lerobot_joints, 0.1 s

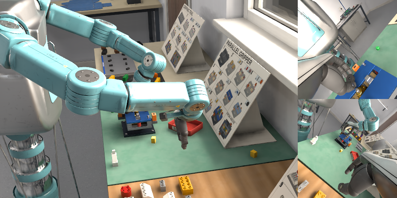R joints 71 48 -74 59 115 -75 -87, 523 -319 133, 0 0 -100, 2 100 0, 18, tips 15 24 124, 15 70 126, 6 43 74. L joints 71 0 -87 56 96 -106 -132, 387 33 87, -5 1 -100, 98 -18 -5, 20, tips 17 -30 124, 24 -65 125, 7 -65 125. Torso joints 333. Base. Camera 305 -1354 773, 11 90 -42, 99 -15 -6
{"right_j1.pos": 71.2, "right_j2.pos": 47.6, "right_j3.pos": -73.8, "right_j4.pos": 59.0, "right_j5.pos": 114.7, "right_j6.pos": -75.0, "right_j7.pos": -87.4, "right_grip.pos": 19, "right_thumb_x.pos": 14.9, "right_thumb_y.pos": 23.5, "right_thumb_z.pos": 123.9, "right_index_x.pos": 15.1, "right_index_y.pos": 70.1, "right_index_z.pos": 125.6, "right_middle_x.pos": 6.1, "right_middle_y.pos": 43.4, "right_middle_z.pos": 74.3, "left_j1.pos": 70.6, "left_j2.pos": 0.1, "left_j3.pos": -87.1, "left_j4.pos": 56.3, "left_j5.pos": 96.4, "left_j6.pos": -105.6, "left_j7.pos": -131.7, "left_grip.pos": 21, "left_thumb_x.pos": 17.1, "left_thumb_y.pos": -29.5, "left_thumb_z.pos": 123.8, "left_index_x.pos": 24.2, "left_index_y.pos": -64.6, "left_index_z.pos": 124.9, "left_middle_x.pos": 7.0, "left_middle_y.pos": -65.1, "left_middle_z.pos": 125.0, "t1.pos": 333.5, "forward.pos": 0.0, "left.pos": 0.0, "turn_left.pos": 0.0}

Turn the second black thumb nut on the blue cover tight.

{"right_j1.pos": 71.2, "right_j2.pos": 47.6, "right_j3.pos": -73.8, "right_j4.pos": 58.9, "right_j5.pos": 114.7, "right_j6.pos": -75.0, "right_j7.pos": -87.4, "right_grip.pos": 19, "right_thumb_x.pos": 15.1, "right_thumb_y.pos": 23.3, "right_thumb_z.pos": 124.0, "right_index_x.pos": 15.0, "right_index_y.pos": 69.9, "right_index_z.pos": 125.6, "right_middle_x.pos": 5.7, "right_middle_y.pos": 43.5, "right_middle_z.pos": 73.8, "left_j1.pos": 70.5, "left_j2.pos": -0.2, "left_j3.pos": -87.1, "left_j4.pos": 56.0, "left_j5.pos": 96.2, "left_j6.pos": -105.6, "left_j7.pos": -131.6, "left_grip.pos": 24, "left_thumb_x.pos": 17.0, "left_thumb_y.pos": -27.6, "left_thumb_z.pos": 123.8, "left_index_x.pos": 24.2, "left_index_y.pos": -66.0, "left_index_z.pos": 124.9, "left_middle_x.pos": 6.8, "left_middle_y.pos": -67.1, "left_middle_z.pos": 125.0, "t1.pos": 333.4, "forward.pos": 0.0, "left.pos": 0.0, "turn_left.pos": 0.0}
